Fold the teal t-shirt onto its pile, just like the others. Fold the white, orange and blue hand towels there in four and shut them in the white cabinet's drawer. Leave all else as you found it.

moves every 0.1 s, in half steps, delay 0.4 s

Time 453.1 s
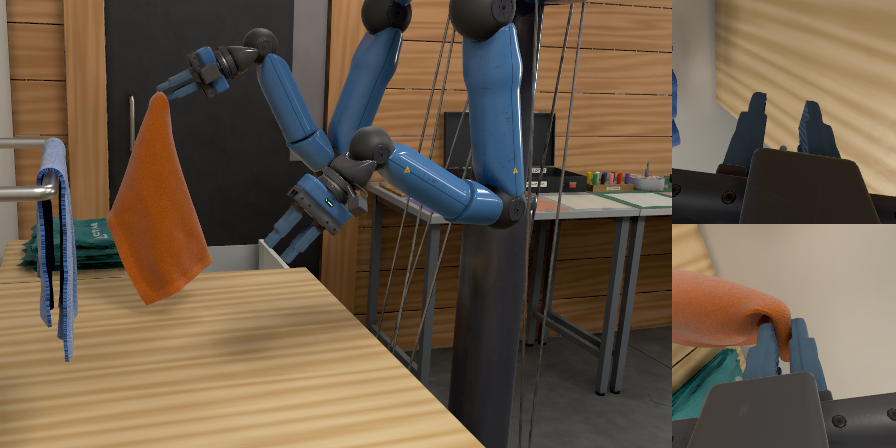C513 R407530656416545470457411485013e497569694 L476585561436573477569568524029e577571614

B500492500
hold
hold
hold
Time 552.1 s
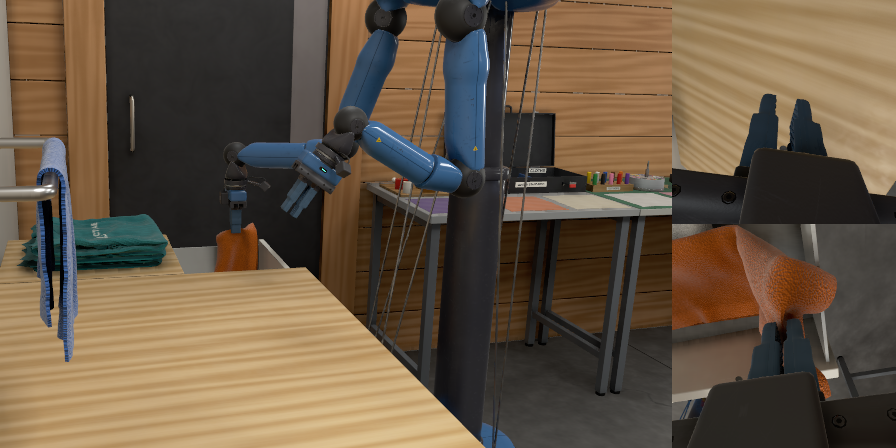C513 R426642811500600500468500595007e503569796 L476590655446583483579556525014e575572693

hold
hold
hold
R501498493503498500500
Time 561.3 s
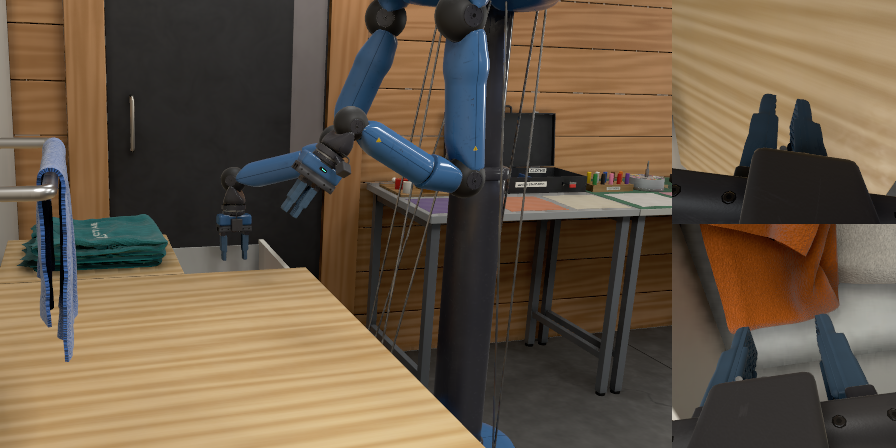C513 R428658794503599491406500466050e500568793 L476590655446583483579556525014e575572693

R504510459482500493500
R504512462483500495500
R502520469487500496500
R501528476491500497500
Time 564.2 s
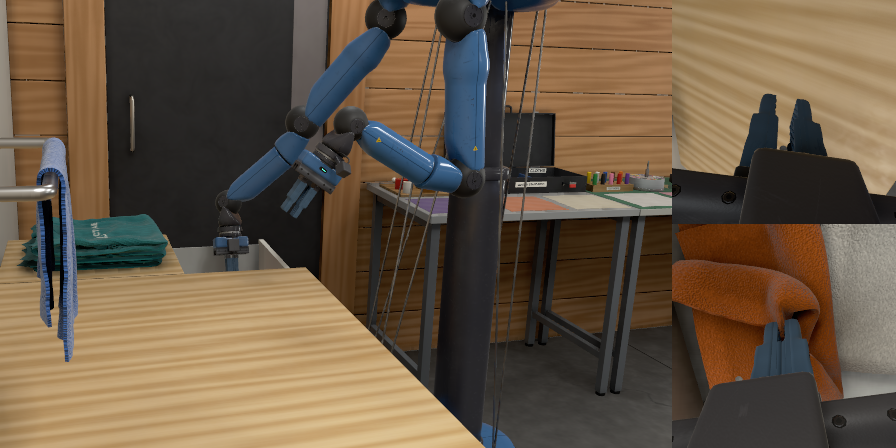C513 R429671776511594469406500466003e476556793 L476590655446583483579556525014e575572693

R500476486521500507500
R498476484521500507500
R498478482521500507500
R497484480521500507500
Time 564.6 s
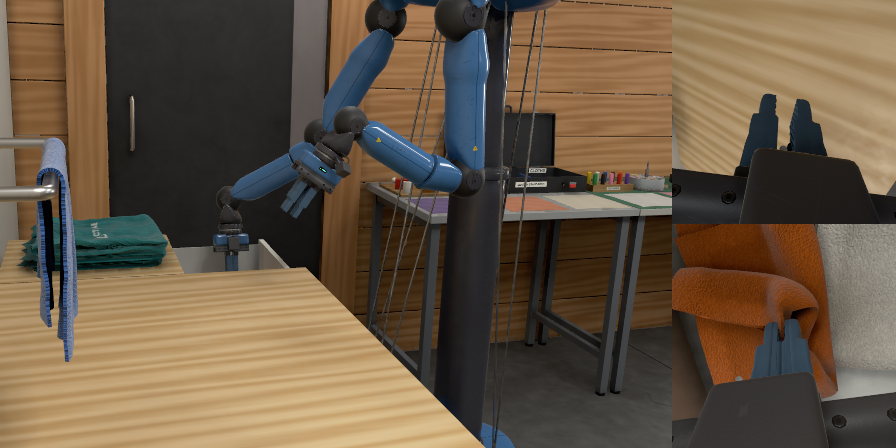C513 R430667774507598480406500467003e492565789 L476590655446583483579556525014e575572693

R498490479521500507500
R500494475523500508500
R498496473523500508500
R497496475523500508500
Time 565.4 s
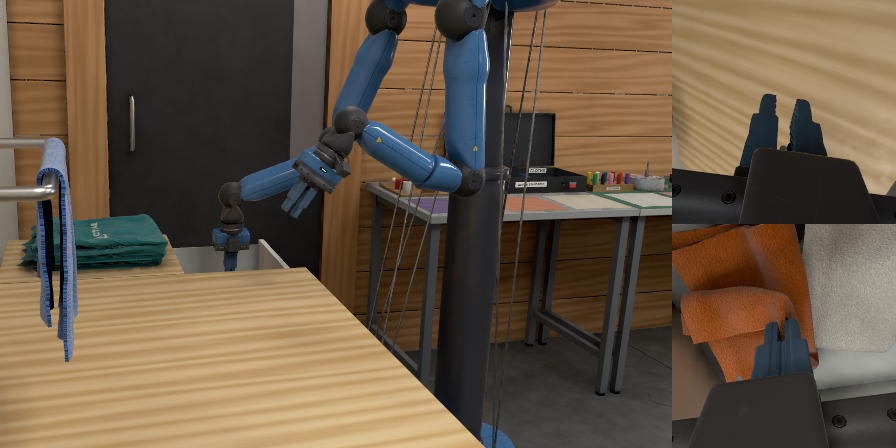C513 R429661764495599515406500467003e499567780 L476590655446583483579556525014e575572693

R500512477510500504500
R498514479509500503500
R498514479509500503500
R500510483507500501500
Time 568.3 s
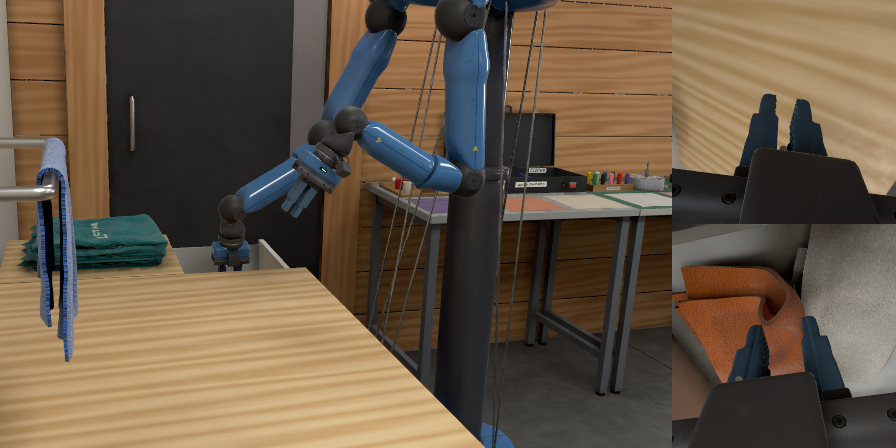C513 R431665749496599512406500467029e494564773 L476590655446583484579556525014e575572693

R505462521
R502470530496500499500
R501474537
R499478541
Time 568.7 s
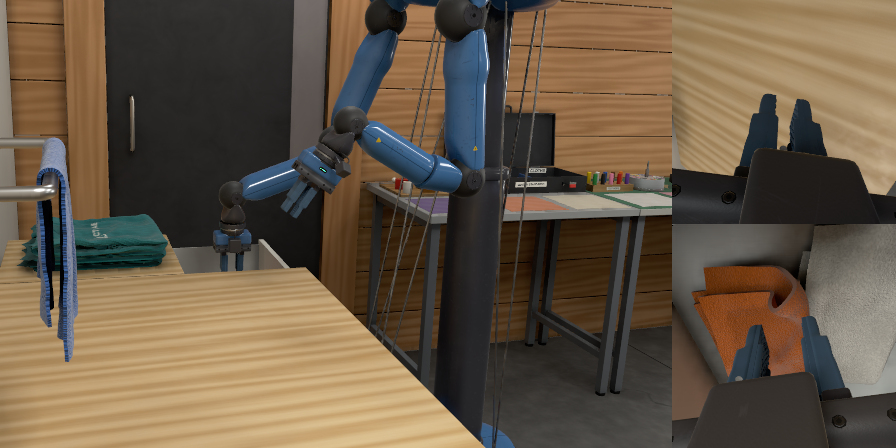C513 R433658750499600503406500467029e499567777 L476590655446583484579556525014e575572693

R498478542
R499478544
R498480540
R499482535
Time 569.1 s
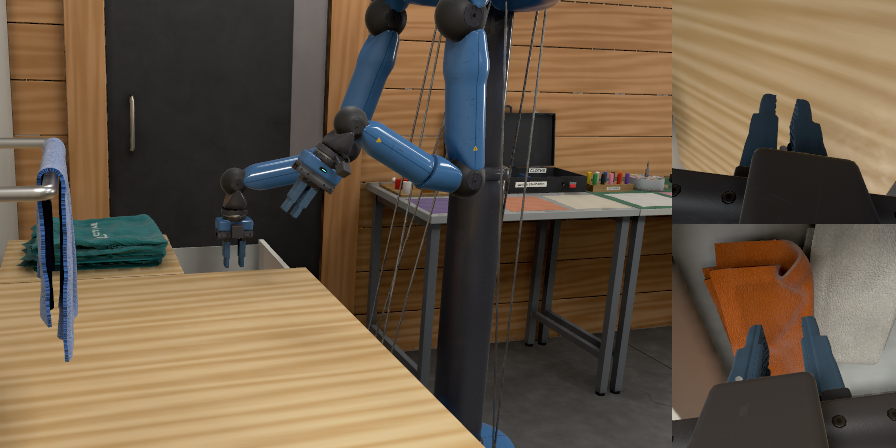C513 R433651758500600500406500467029e506569783 L476590655446583484579556525014e575572693

R499484530
R499488521
R500494511
hold
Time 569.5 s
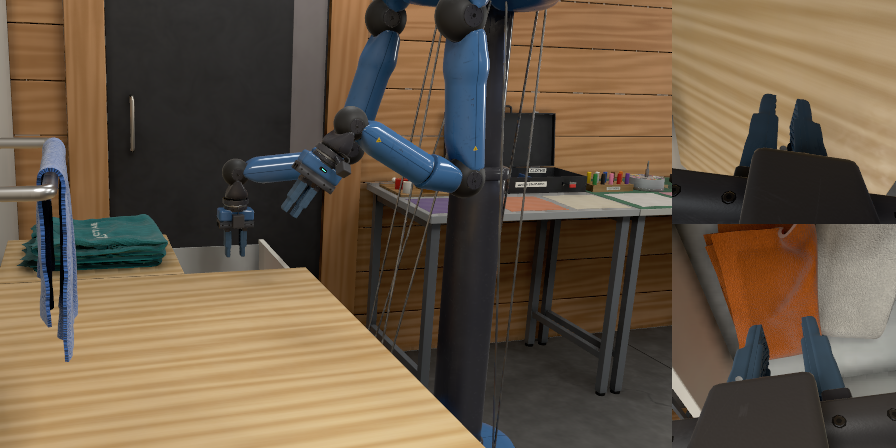C513 R432646767500600500406500467029e508570786 L476590655446583483579556525014e575572693

hold
R499484496499500504503 L493494499500500503506
R496464493497500509507 L484488499499500507511
R496446490496500513500 L479484499497502511500
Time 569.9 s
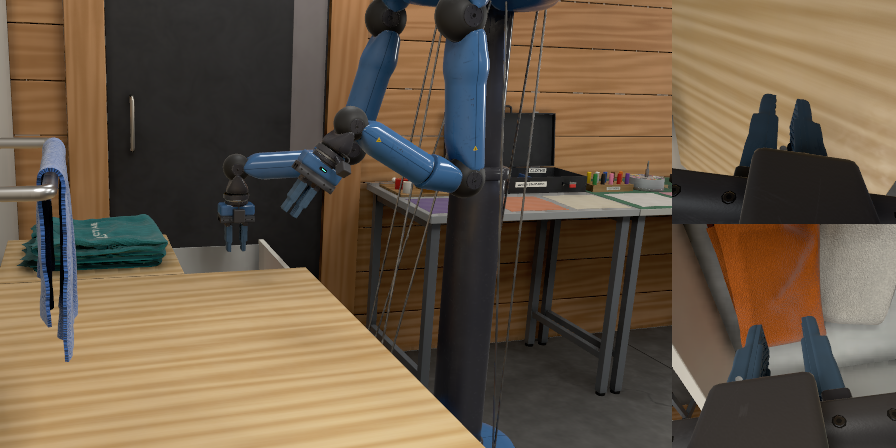C513 R432644770500600500406500467029e509571787 L476590655446583483579556525014e575572693

R496434487496500516509 L473480499496502513511
R494420486496500518500 L467476499496502516500
R490408482493500521505 L463472498496502518506
R491408475492500523500 L460470498495502520500
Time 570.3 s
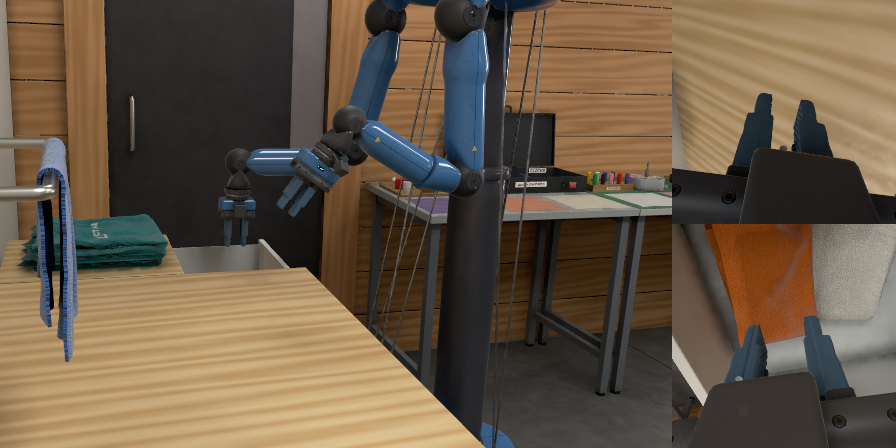C513 R432639769496600499406495467037e511571787 L473588655443580483577559524025e575572693

R490414468493500524504 L460470498493502518505
R487420462492500528500 L463472498495502517500
R485426455489502531505 L463472498496502518506
R486432448491504533500 L463472498496502518500
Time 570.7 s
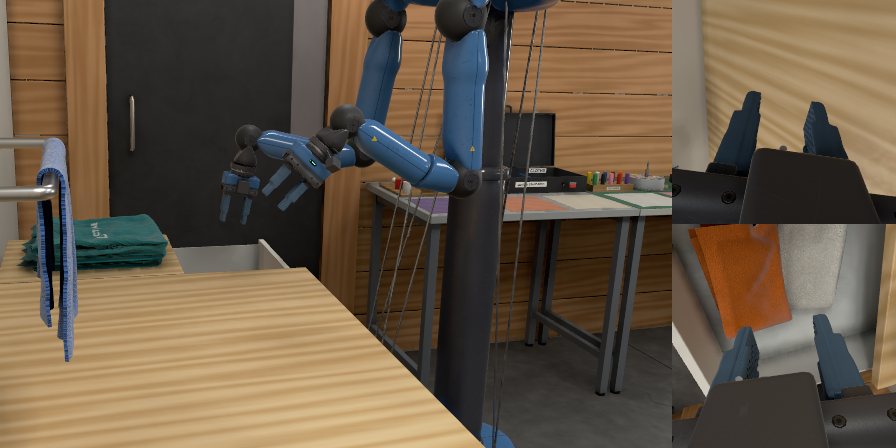C513 R430618765478597493408477468047e519572788 L465582654432571481568571520038e573573692

R485436444491504533505 L463472498496502518506
R485440441489502534500 L465472499495502517500
R485440438489502534505 L465472499495502517506
R485440438489504534500 L465472499496502518500
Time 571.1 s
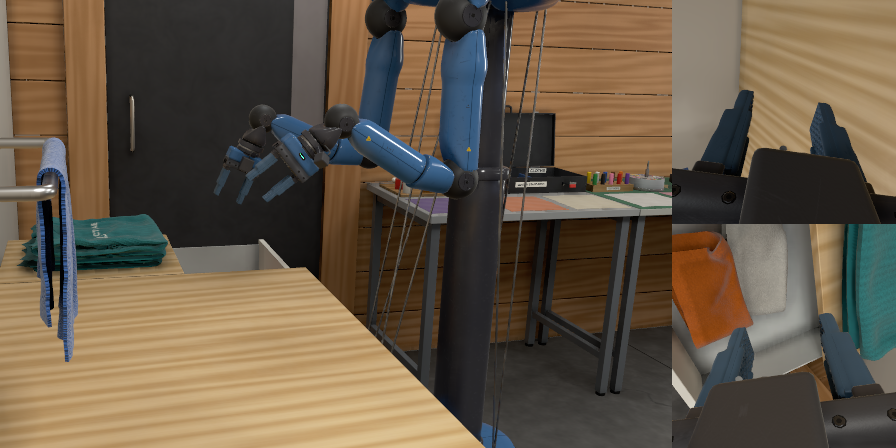C513 R427603756459590488414457471056e523573789 L457576654424561480559579517049e571573691

R485440438489504534505 L465472499496502518506
R485440438491502536500 L466472498495502517500
R486438439491502536505 L466470498495502517506
R486438439491504533500 L465470499496502518500
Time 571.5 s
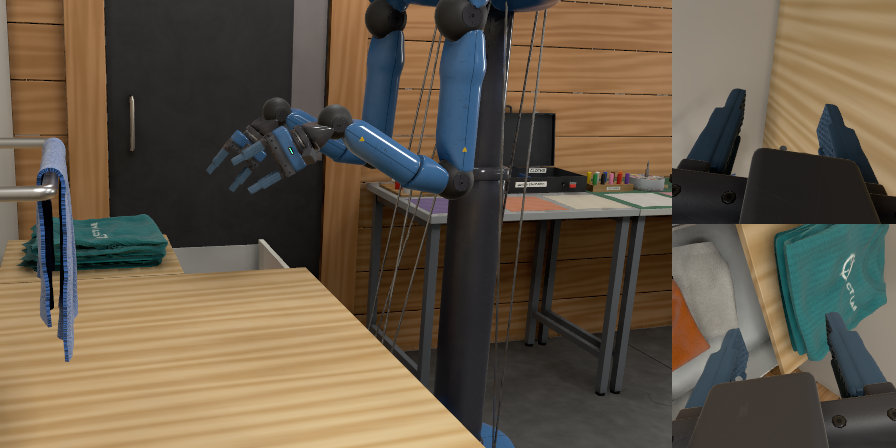C513 R424589743437576483428435477066e526573789 L449570654416550479548587513061e568573690

R486438439491504533505 L465472499496502518505
R486438439489502534500 L466472498495502517500
R489440442489502534504 L466472498495502517506
R491444446492502531500 L470476499496502516500
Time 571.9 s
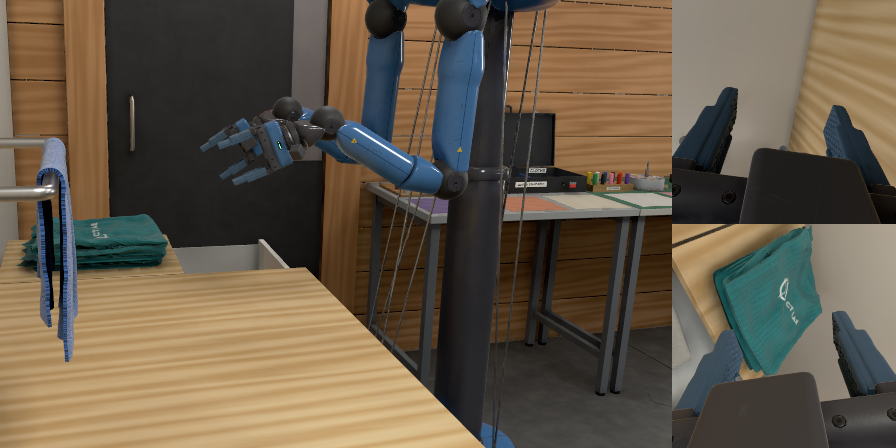C513 R421574727417553480450415485076e525573787 L440563653409535479534593509073e564573689

R494454455493502524505 L475478500497502514506
R495462465495502520500 L480482500499500510500
R497472475496502516500 L487488499499500507500
R498486487497500509500 L494494500
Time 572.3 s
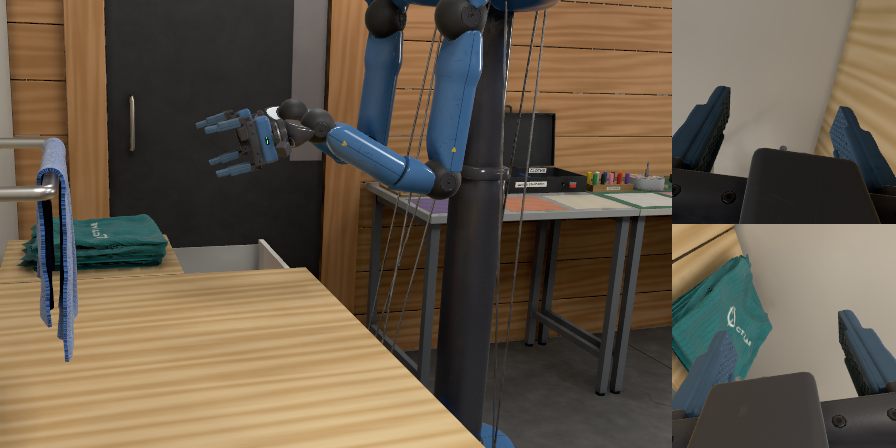C513 R418561715406529479472404492085e522572783 L433557653405523479522597505084e559573687

R500496497
hold
hold
hold
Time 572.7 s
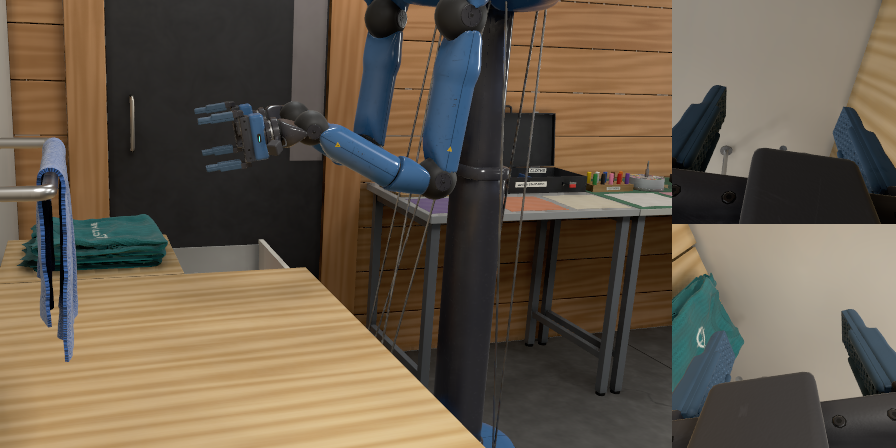C513 R417555708404517480483401496090e520572779 L429555652404517479517599504090e557573687

hold
hold
L500500497
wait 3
B501502500
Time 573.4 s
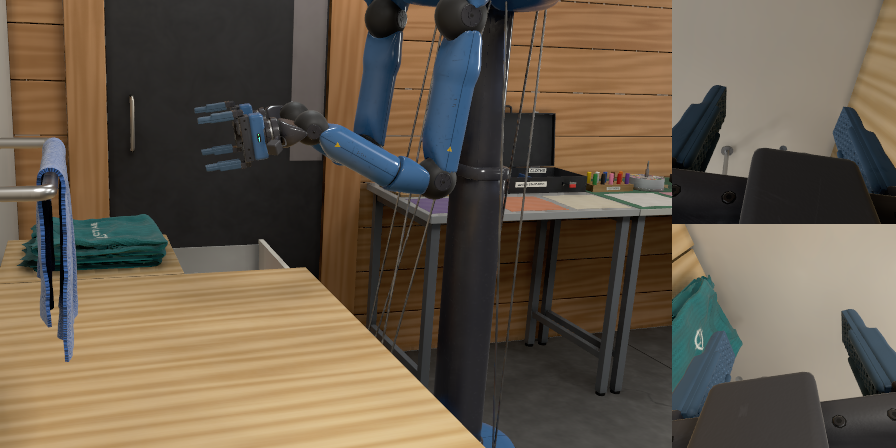C513 R417555709404517479483401496090e521572780 L429555653404517479517599504090e557573687

B502507501
B503514501
B505522501
B507529502
B509535503
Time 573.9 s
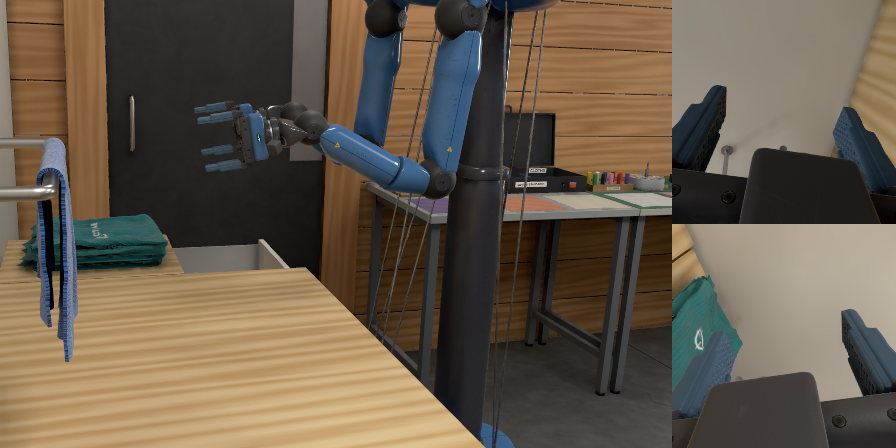C513 R417555708404517479483401496090e521572778 L429554652404517479517599504090e557573685

B510541503
B512547503
B513551504
B514555504
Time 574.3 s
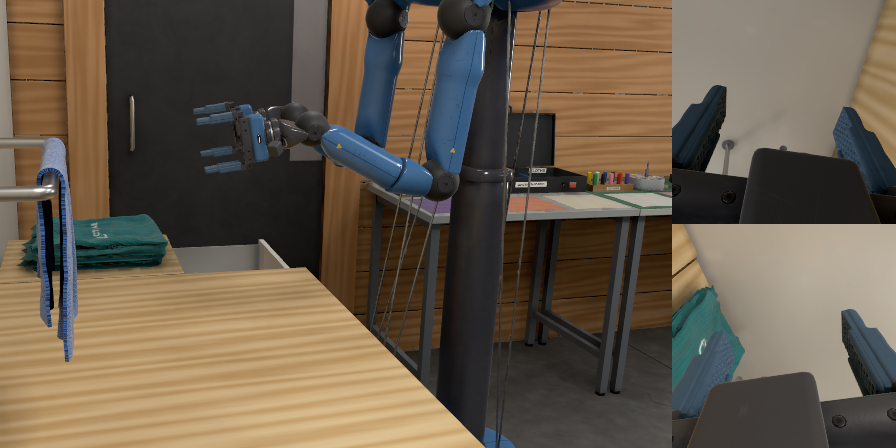C513 R418555699404517479483401496090e521572770 L431554643404517479517599503090e559573677

B514560504
B515563505
B516565505
B517567505
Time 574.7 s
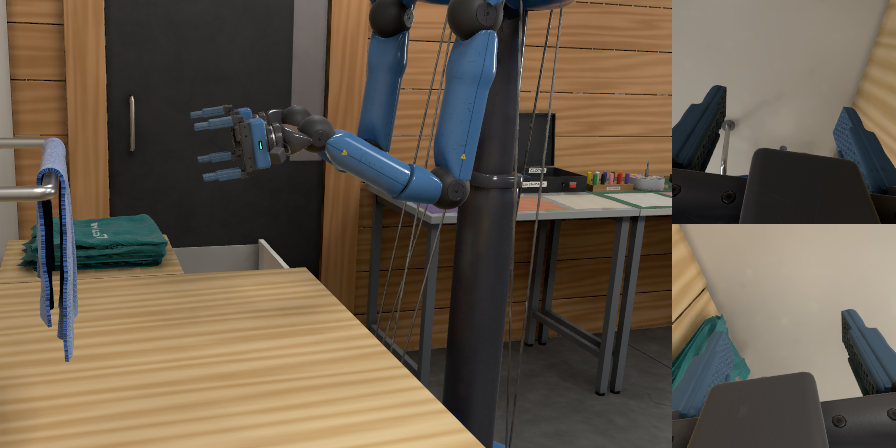C513 R421555673404517478483401496090e524572742 L434555617404517478517599504090e562573650

B517568505
B516567505
B516566505
B516565505
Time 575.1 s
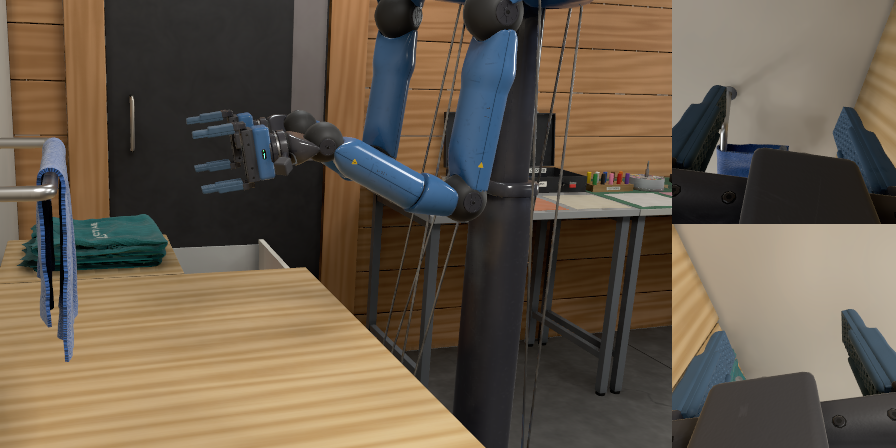C513 R425555641404517476484401495090e527572711 L439555585404517476517599504090e567573620

B516563505
B515560504
B513555504
B512551504
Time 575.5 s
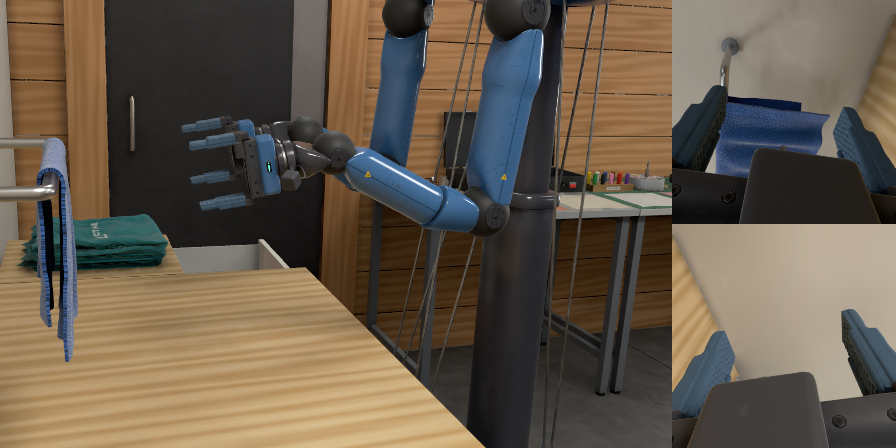C513 R430555608405517475484401495090e530572680 L445555552405517475517599505090e572573589

B511546504
B510541503
B509534502
B507528502
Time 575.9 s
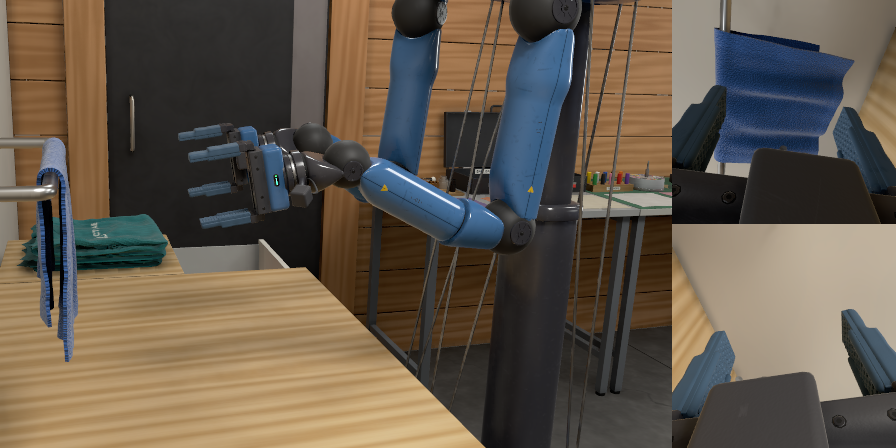C513 R434555582405517474484401495090e533572660 L450555526405517474517599505090e575573569

B505521502
B504515501
B502507500
hold
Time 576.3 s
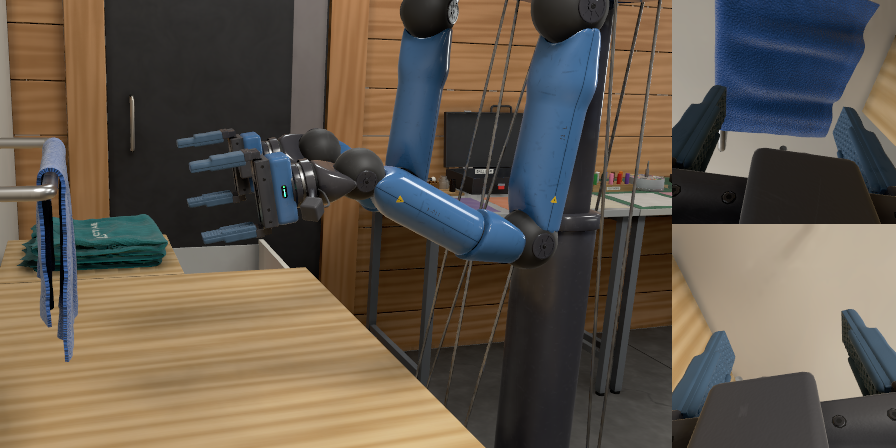C513 R438555560405517473484401494090e536572637 L454555505405517473516599505090e579573547

B500500500
B501502500
B501503500
B501504501
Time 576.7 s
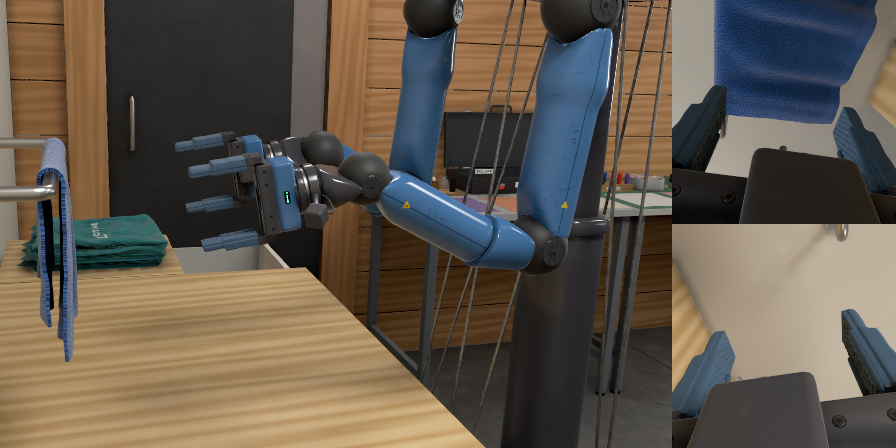C513 R439555554405517473484401494090e537572633 L455555499405517473516599505090e580573543

B501505501
B501506500
B501506500
B502507501
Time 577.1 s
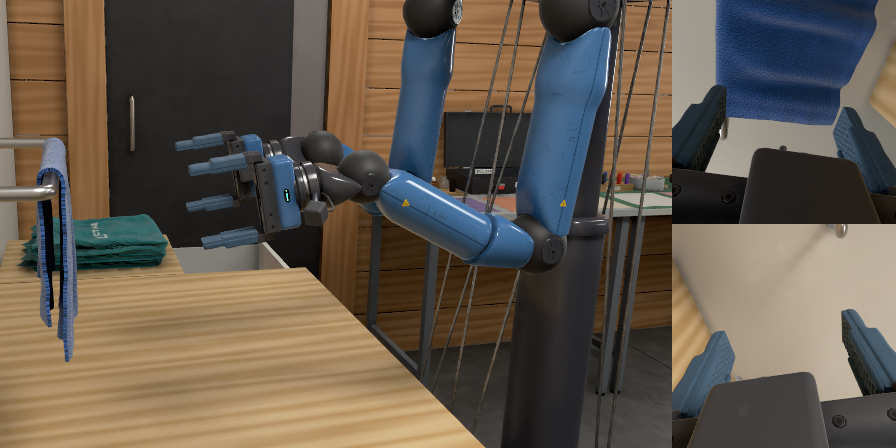C513 R439555555405517473484401495090e537572632 L455554499405517472516599505090e580573542

B502507501
B502508500
B502508500
B502509501
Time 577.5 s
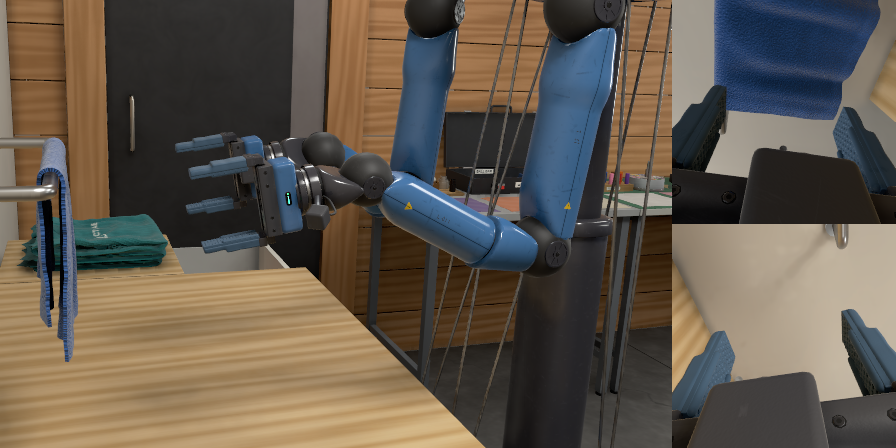C513 R440555551405517472484401495090e537572629 L456555496405517472516599505090e581573539

B502509501
B503510501
B503510501
B503510501
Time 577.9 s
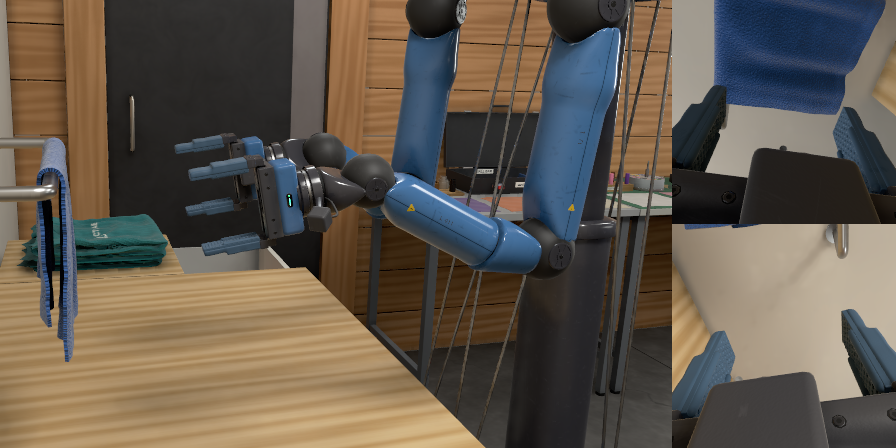C513 R440555548405517472484401495090e538572626 L456555493406517472516599505090e582573537

B502510500
B502510500
B502510501
B503510501
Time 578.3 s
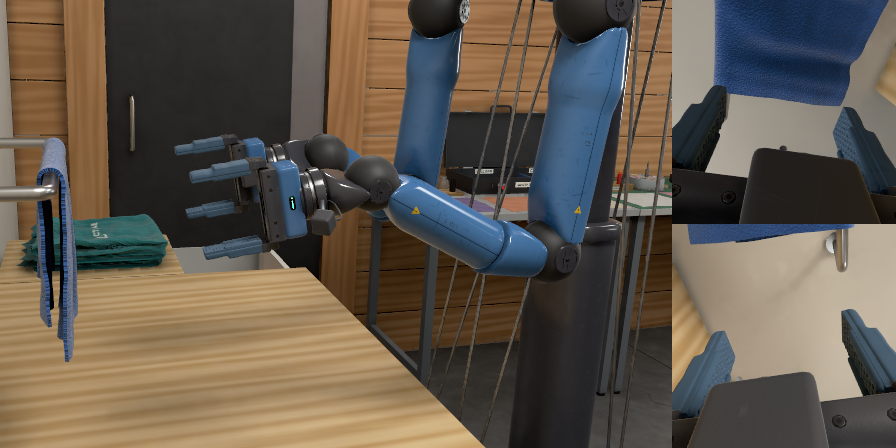C513 R441555542406517472484401495090e539572621 L458555487406517472516599505090e583573531

B503510501
B502510501
B502509501
B502508500
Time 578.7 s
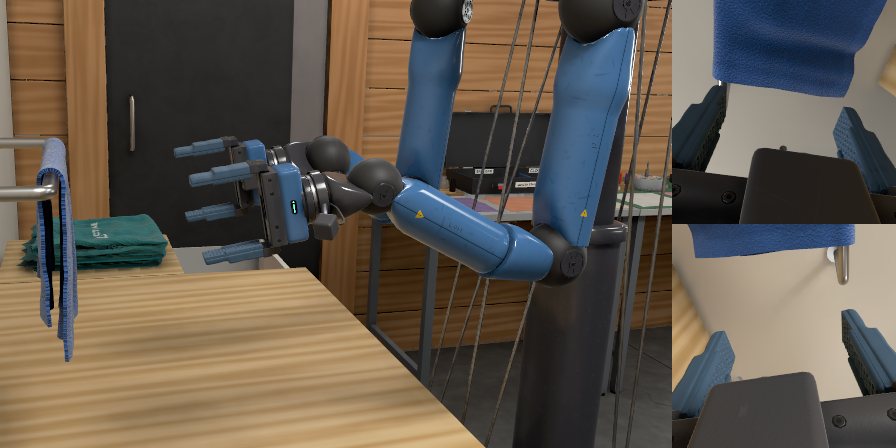C513 R442555538406517472484401494090e539572617 L459555483406517472516599505090e583573528

B502508500
B502508500
B502507501
B502506501
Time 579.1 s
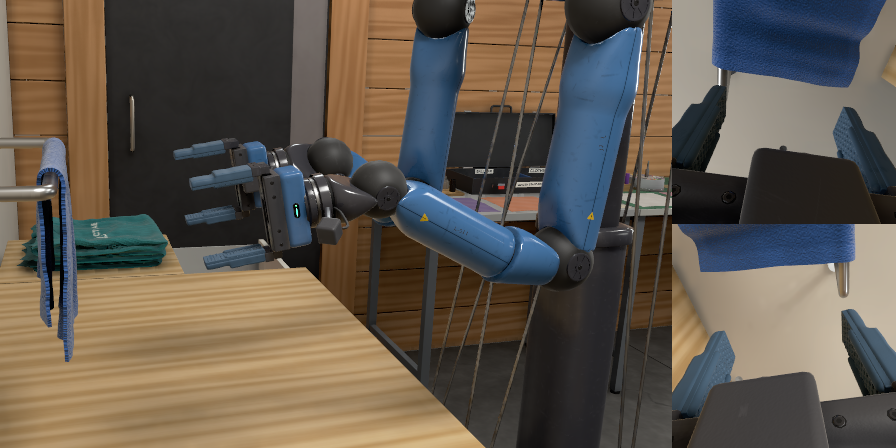C513 R443555533406517472484401494090e540572613 L460555478406517471516599505090e584573523

B501506501
B501505500
B501504500
B501503500
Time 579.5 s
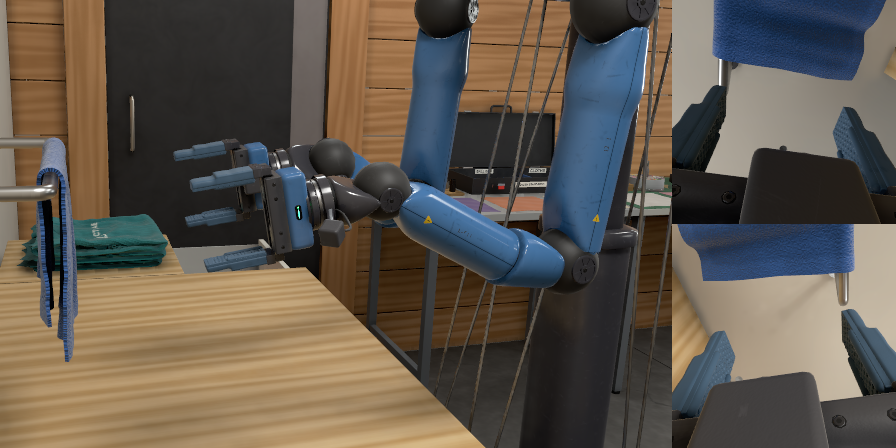C513 R444555530406517471484401494090e541572609 L460555475406517471516599505090e585573520

hold
B500501500
hold
hold
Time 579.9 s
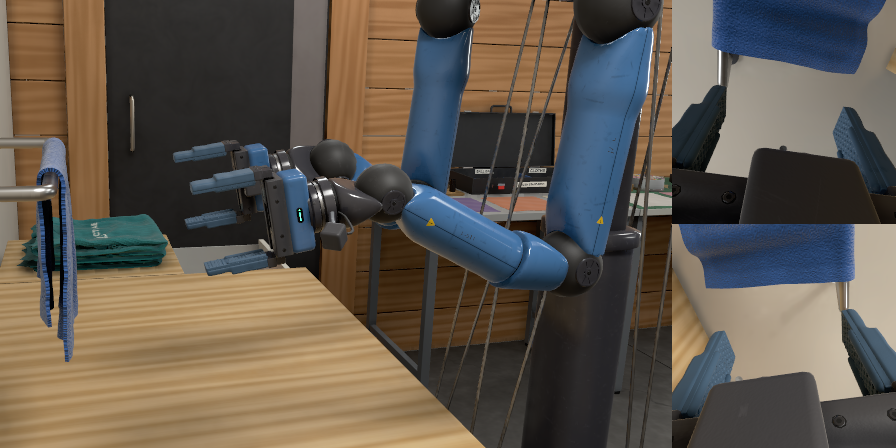C513 R444555527406517471484401494090e541572607 L461555472406517471516599505090e585573517

hold
hold
hold
hold
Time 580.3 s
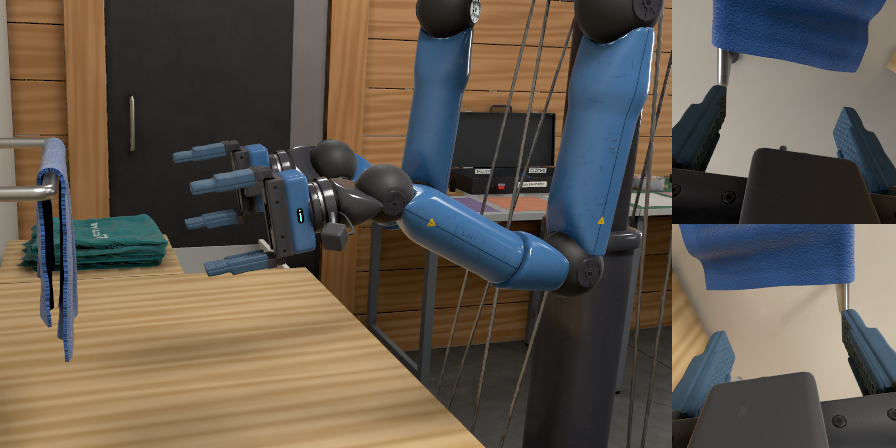C513 R444555527406517471484401494090e541572606 L461555472406517471516599505090e586573517

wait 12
R500502500 L500502500
R500512500e500512500 L500512500e500512500
R500526500e500528500 L500526500e500528500
R500538500e500538500 L500538500e500538500
R500546500e501540501 L500546500e501540501
R500550500e503540503 L500550500e504540501
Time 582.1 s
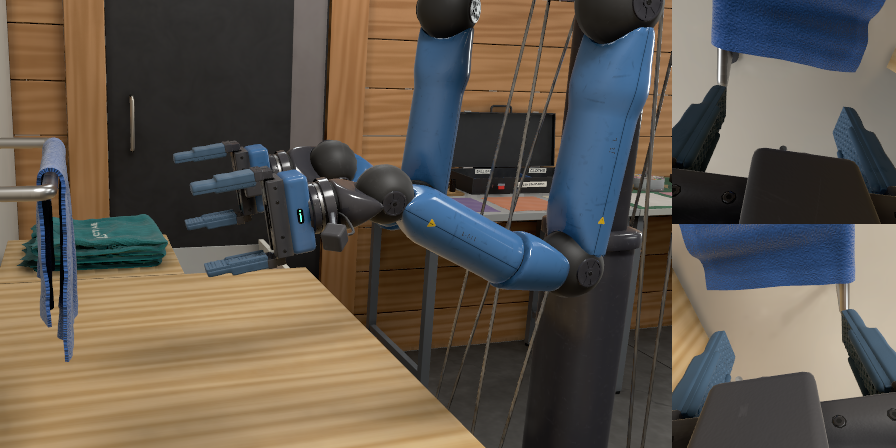C513 R444556527406517471484401494090e541573606 L461556472406517471516599505090e586574517

R500544500e501540501 L500544500e501540501
R501536501e500540500 L501538501e500540500
R501536501e500540500 L501536501e500540500
R500538500e500540500 L500538500e500540500
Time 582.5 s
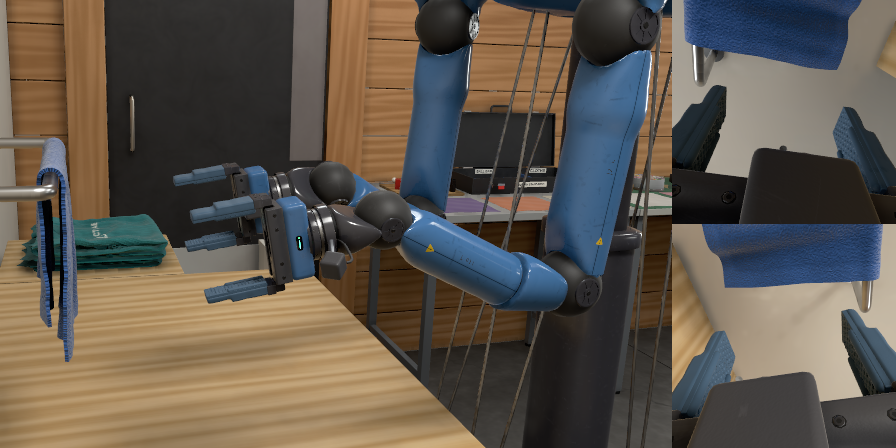C513 R444565527406517471484401494090e541579607 L461565471406517471516599505090e586580517

R500538500e499540499 L500538500e499540499
R500540500e500540500 L500540500e500540500
R500540500e500540500 L500540500e500540500
R500538500e499540499 L500538500e500540500
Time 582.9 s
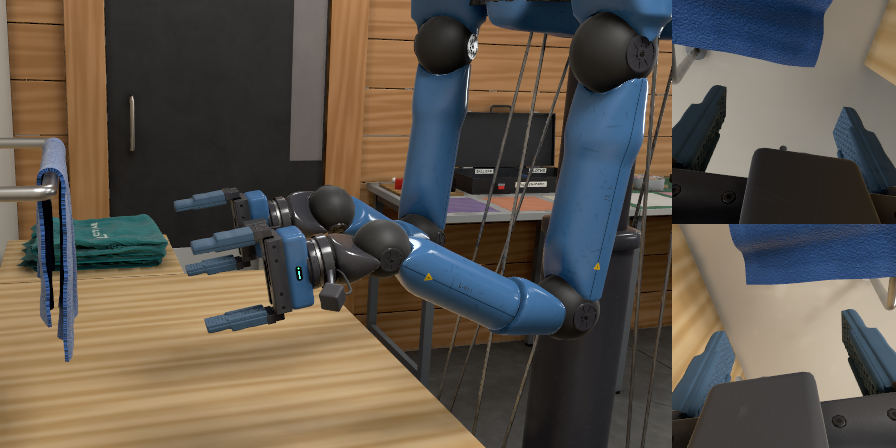C513 R444574527406517471484401494090e541588607 L461574472406517471516599505090e586589517

R500536500e499540499 L500536500e499540499
R500534500e499540499 L500534500e499540499
R500526500e497538497 L500526500e496540499
R500514500e497524497 L500512500e496524499
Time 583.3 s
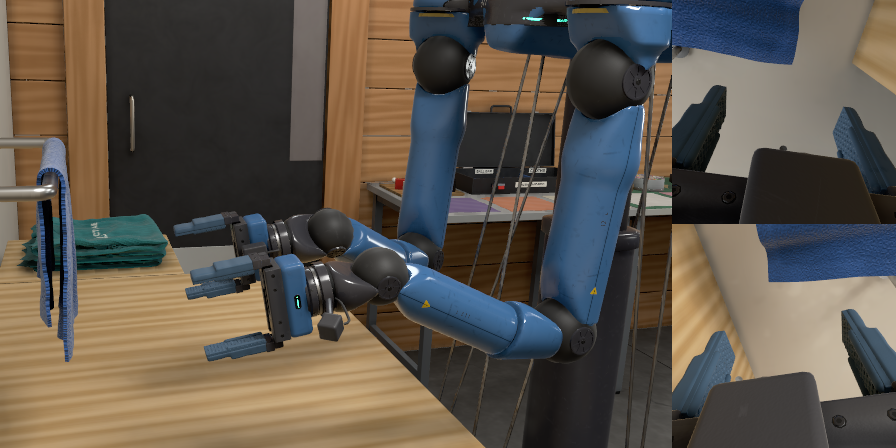C513 R444584527406517471484401494090e541600607 L461584472406517471516599505090e586600517

hold
hold
hold
hold
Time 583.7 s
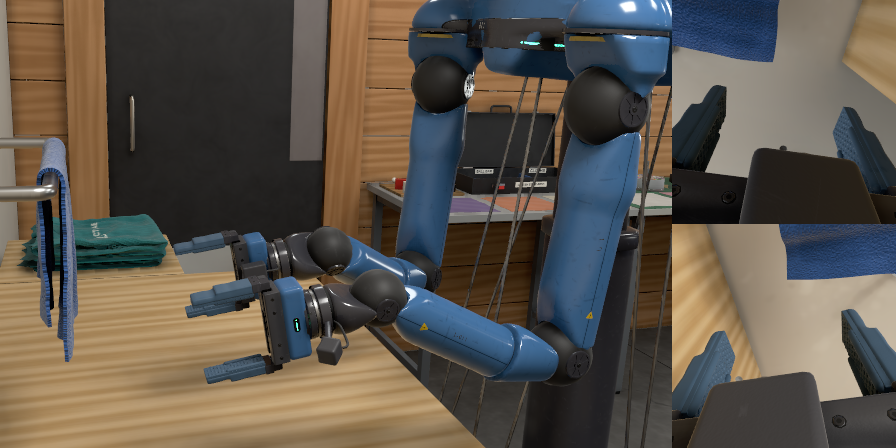C513 R444590527406517471484401494090e541606606 L461590472406517471516599505090e586607517

L500502500
R497500497500500503500 L497502500500500503500
R493500496499500504500 L493500499497500506500
R487500496497500509500 L489500497496500507500
R483500495496500510500 L486498497497498509500
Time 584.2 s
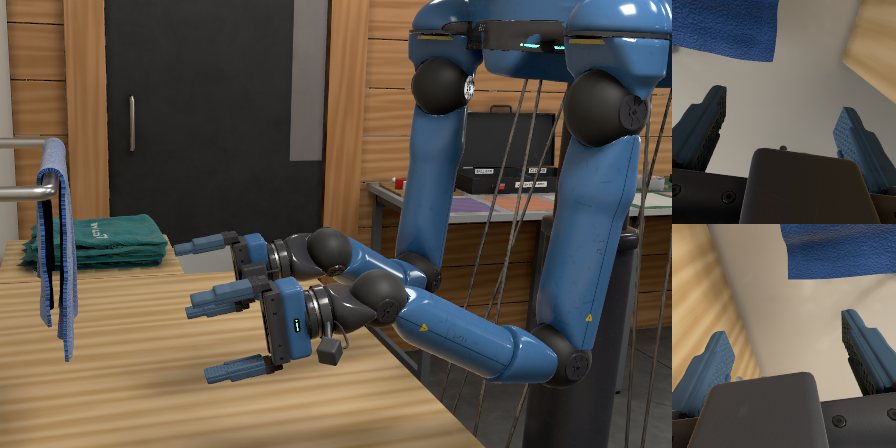C513 R444590527406517471484401494090e541607606 L461589472406517471516599505090e586608517

R480502492495500511500 L483498497497498511500
R479502490496500513500 L479500496495498514500
R477500492496500516500 L479500496495498514500
R476500490496500516500 L479498496496500516500
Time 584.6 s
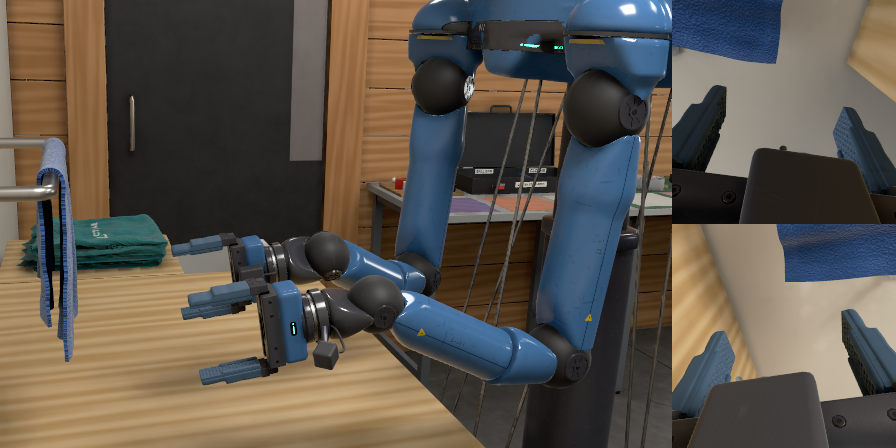C513 R442590526405513471488401495090e541607606 L460590471405513471513599504090e585608517

R476500490496500516500 L476498496496500516500
R476500490496500516500 L476498496495498514500
R476500490495500514500 L477498498493498516500
R477500489495500514500 L480498495495498517500
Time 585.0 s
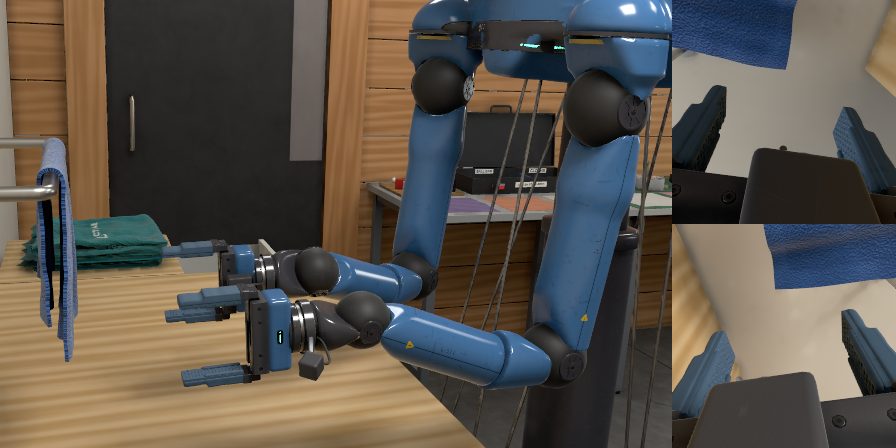C513 R437590524404501471499400499090e539606604 L455589470405501469502600500090e583607516

R477502489496500516500 L480500492496496516500
R476502490496500516500 L479500496495498514500
R477502492495500514500 L476498502495500514500
R479500490493500516500 L477500500495500514500
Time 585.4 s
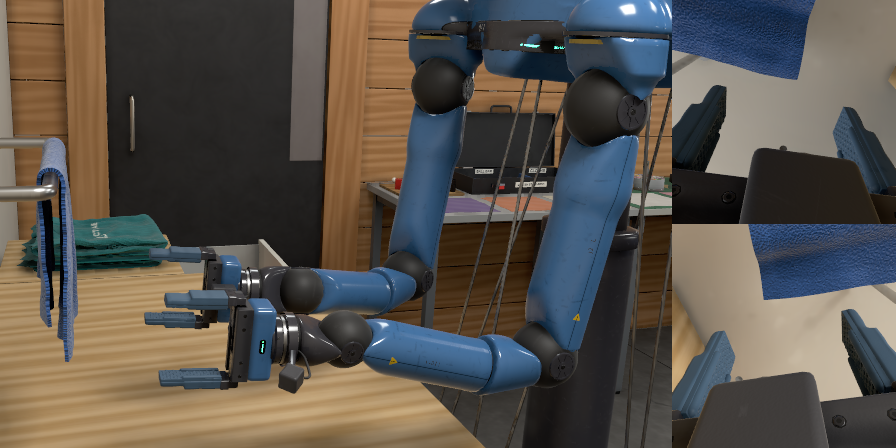C513 R432590522405490471509400502090e536606602 L450589469406490469491600496090e579607515

R477500492495500517500 L479498496495500514500
R476500490496500516500 L480498495496498516500
R477502489495500514500 L480498495495498517500
R477500489495498514500 L480500495493498516500
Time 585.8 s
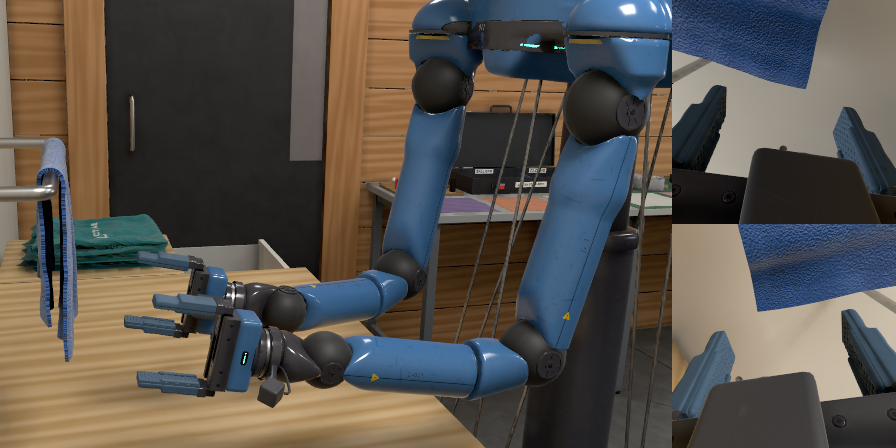C513 R426591519407477472522403507090e531604597 L444589469408476468478597492090e573606513

R476498490496498516500 L477500495495498514500
R476498490496500516500 L476496496496498513500
R472498489497500511500 L472494495497500511500
R467494488499500507500 L466494492497500509500
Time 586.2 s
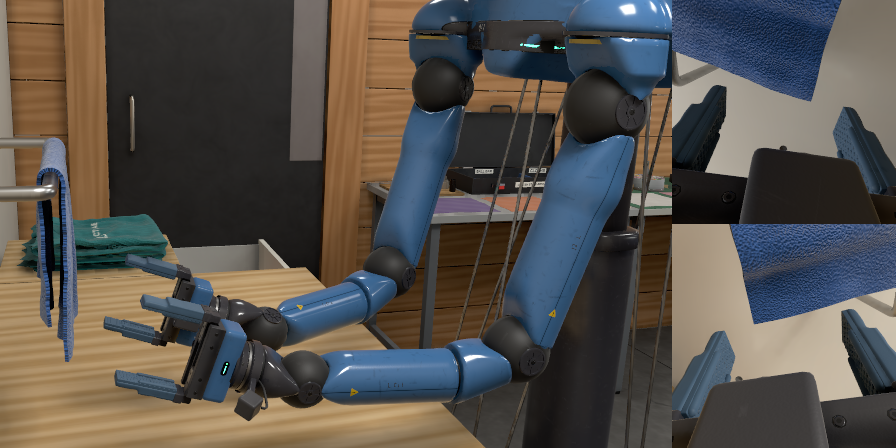C513 R421591517411464473534407511090e525601591 L440589467412464468466593487090e566603511

R462492488 L462492488
R459490488 L460490489
R463488489 L463488489
R470488491 L470488491
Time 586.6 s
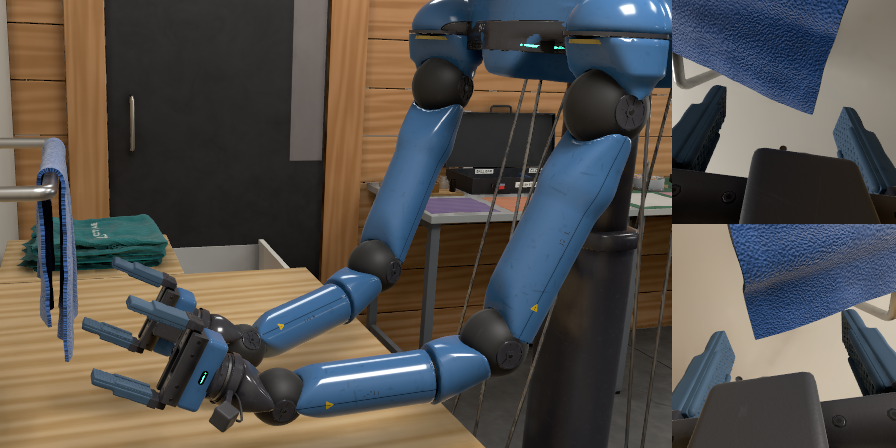C513 R415591514415455474543411513090e517596585 L433588466417455469457589484090e556599508

R476490493 L477490492
R483492495 L483492495
R490496496 L490494499
L497498500
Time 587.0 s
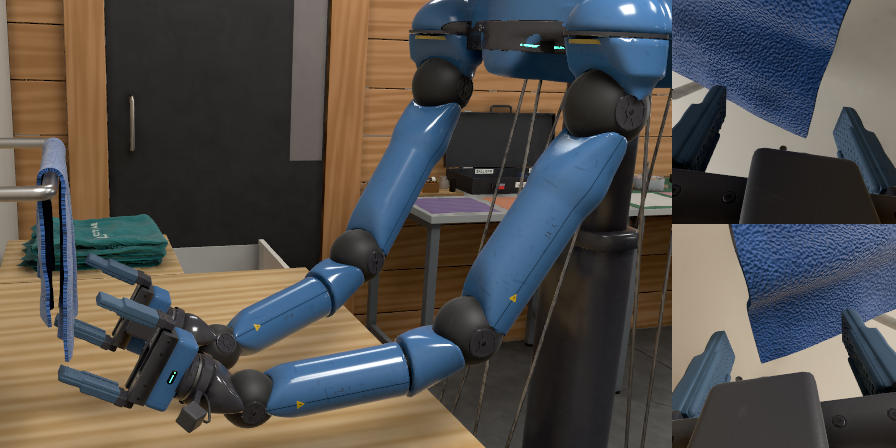C513 R407589512415454474544411513090e511591581 L426586464417454469457589484090e549595506

hold
R501498501
hold
hold
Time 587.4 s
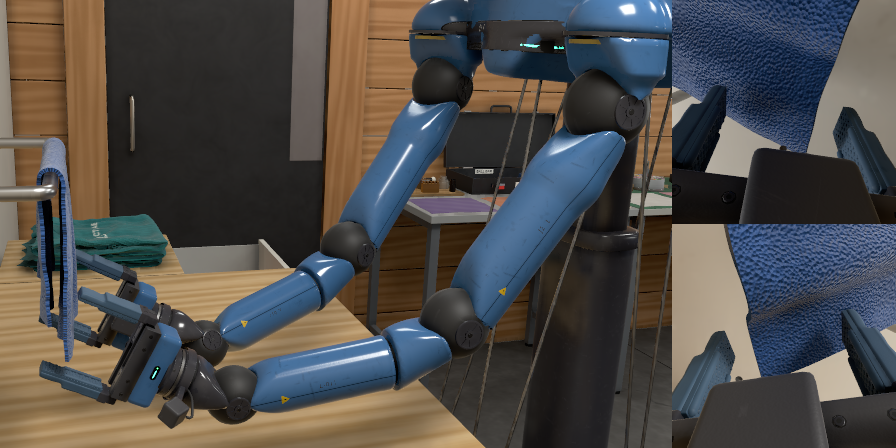C513 R403587511415454474544411513090e507587578 L422585463417454469457589484090e545592505

hold
hold
L500498503
hold
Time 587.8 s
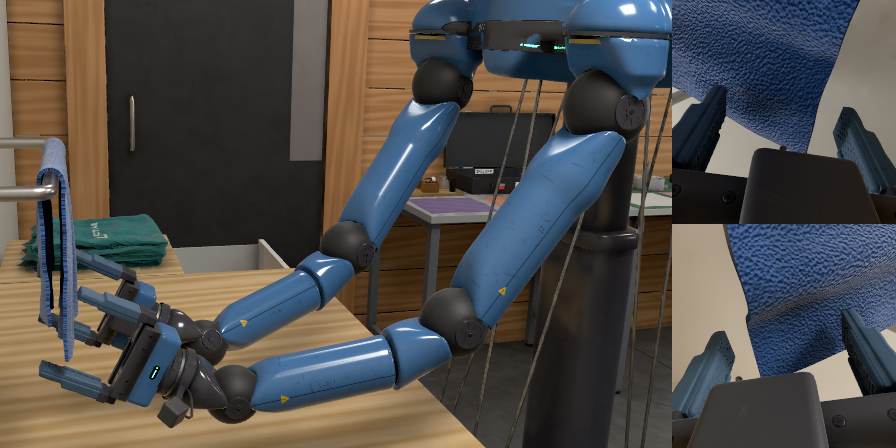C513 R403587511415454474544411513090e507587578 L422585463417454469457589484090e545592504

hold
hold
R500500500499500501485 L500500500500500500485
hold
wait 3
